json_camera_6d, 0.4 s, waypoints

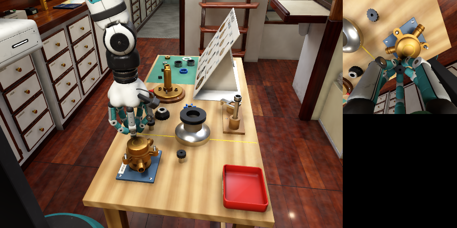R -107 37 711, 2 83 56, -99 -5 12, 21, tips 0 -19 147, 18 -6 147, 11 15 146, -11 15 146, -17 -6 146. Base. Camera 529, -2 -83 -56
{"arm": {"position": [-0.107, 0.037, 0.711], "rotation": [-0.126, 0.557, -0.821, -0.992, -0.054, 0.116], "gripper": 0.021, "thumb": [0.000, -0.019, 0.147], "index": [0.018, -0.006, 0.147], "middle": [0.011, 0.015, 0.146], "ring": [-0.011, 0.015, 0.146], "little": [-0.017, -0.006, 0.146]}, "base": [0.000, 0.000, 0.000]}

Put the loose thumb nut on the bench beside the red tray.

{"arm": {"position": [-0.107, 0.020, 0.699], "rotation": [-0.119, 0.559, -0.821, -0.993, -0.050, 0.111], "gripper": 0.006, "thumb": [0.000, -0.009, 0.143], "index": [0.004, -0.004, 0.140], "middle": [0.004, 0.005, 0.140], "ring": [-0.003, 0.005, 0.139], "little": [-0.007, -0.001, 0.140]}, "base": [0.000, 0.000, 0.000]}
